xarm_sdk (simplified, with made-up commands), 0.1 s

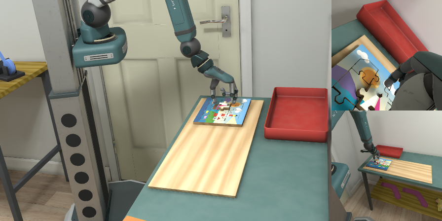R 513 -213 50, -1 -8 -100, 93 -36 1, 37, tips 15 11 125, 15 82 125, 6 44 74. Camera 304 -1659 699, -1 91 -42, 99 -4 -10
arm.set_servo_cartesian([512.9, -212.7, 49.5, 179.2, 4.3, 69.1])
arm.set_gripper_position(324)
arm.move_thumb(14.9, 11.2, 124.6)
arm.move_index(14.9, 81.8, 125.4)
arm.move_middle(5.9, 43.9, 73.8)

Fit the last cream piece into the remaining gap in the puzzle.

arm.set_servo_cartesian([507.3, -210.6, 51.5, 180.1, 4.3, 69.2])
arm.set_gripper_position(326)
arm.move_thumb(14.9, 10.6, 124.6)
arm.move_index(14.9, 82.6, 125.3)
arm.move_middle(5.8, 43.9, 73.7)
